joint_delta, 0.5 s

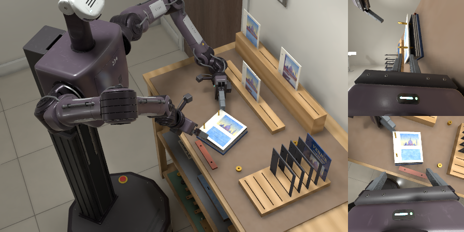R joints 123 6 -132 122 -18 -14 -56, 384 102 153, 25 51 -83, 94 -32 9, 110. L joints 23 79 -81 84 29 59 154, 416 328 61, 44 -88 -17, -10 15 -98, 20. Torso joints 765. Base. Camera 874 -925 1498, -32 59 -74, 90 42 -6

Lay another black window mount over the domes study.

R500501499500501501499500 L600596515608246424293500 B500500500
